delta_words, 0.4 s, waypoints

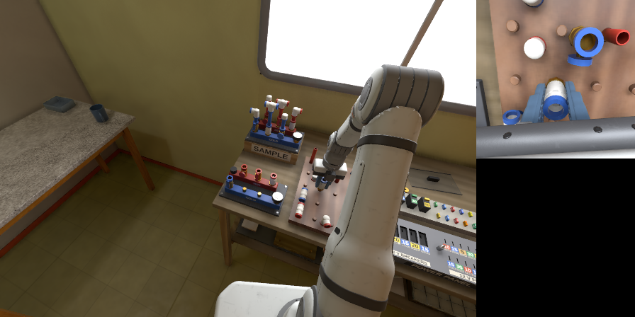R 338 706 536, -1 100 -1, 98 0 -21, 25. Base. Camera 743, 0 72 70, 100 0 0

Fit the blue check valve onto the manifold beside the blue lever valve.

R left 70 up 55 near 4 ccw 1 close 25 B500500500
